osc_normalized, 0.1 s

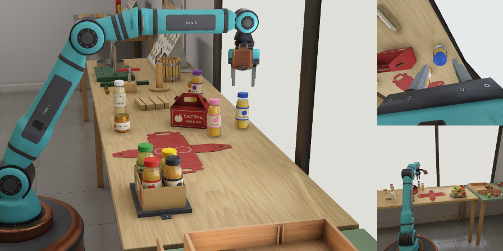R 888 187 174, 0 0 -100, 100 -3 0, 60. Base. Camera 898 -1810 656, -10 95 -31, 99 11 0

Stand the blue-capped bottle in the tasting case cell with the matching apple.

[0.000, 0.000, -0.050, 0.000, 0.000, 0.000, -0.08, 0.000, 0.000, 0.000]
